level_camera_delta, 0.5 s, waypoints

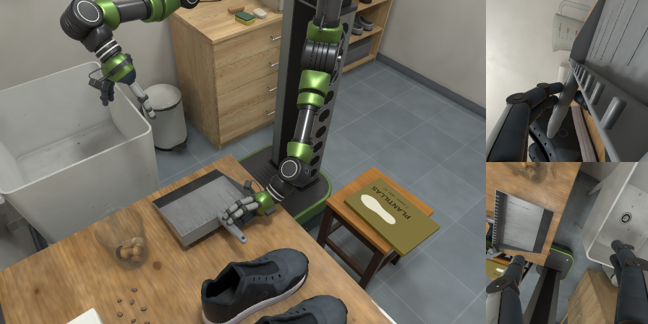R -307 597 764, 0 100 0, -89 0 45, 126, tips 0 -75 146, 12 74 147, -12 74 147. L -40 838 554, -82 1 -57, -4 100 7, 17, tips 0 17 144, 12 -14 144, -12 -20 145. Camera 918, 0 73 68, 100 0 0

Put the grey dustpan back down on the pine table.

R500500500500500500500 L500517500501500500485t500479491i500515493m500522490
